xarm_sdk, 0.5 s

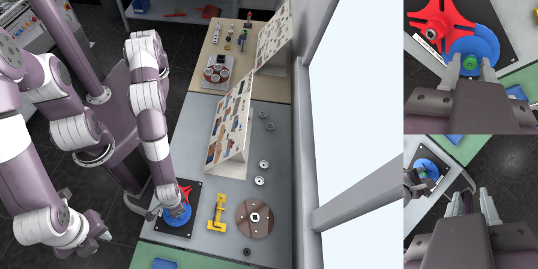R 229 -404 1125, 1 0 -100, -45 -89 0, 33. L 316 -212 863, -1 -1 -100, 80 -60 0, 36. Base. Camera 520 -375 1737, -23 50 -84, 93 38 -3
right.set_servo_cartesian([229.2, -404.5, 1124.9, -179.9, -0.5, -26.7])
right.set_gripper_position(295)
left.set_servo_cartesian([315.6, -212.5, 863.3, 180.0, 0.5, 53.4])
left.set_gripper_position(324)
base.move(0.0, 0.0, 0.0)

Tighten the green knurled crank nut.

right.set_servo_cartesian([229.3, -404.6, 1124.9, -179.9, -0.5, -26.7])
left.set_servo_cartesian([315.1, -212.6, 863.4, 180.2, 0.4, 95.8])
left.set_gripper_position(0)
